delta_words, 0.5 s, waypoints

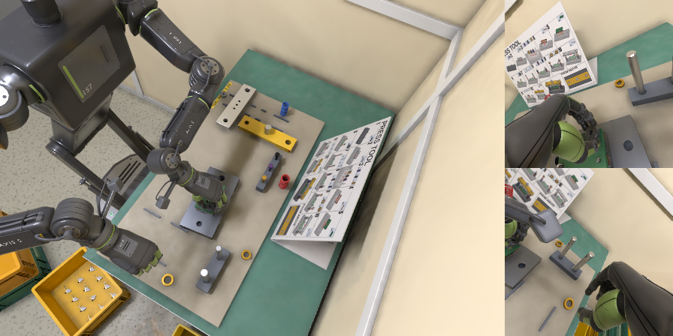R -205 795 167, 0 100 0, 93 0 -37, 11, tips 15 28 125, 15 66 125, 6 43 74, -10 40 66, -22 39 59. L -67 881 331, 2 100 -9, -99 3 12, 18, tips 16 -30 124, 24 -62 126, 6 -63 125, -10 -43 56, -22 -42 51. Base. Camera 972, 6 88 46, 100 -7 0

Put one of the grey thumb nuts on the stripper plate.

R right 0 close 1t500500500i500500500m500500499r500500500l500500500 L down 4 tipaway 0 close 15t503482495i498511497m500506498r500500500l501501501 B500500500
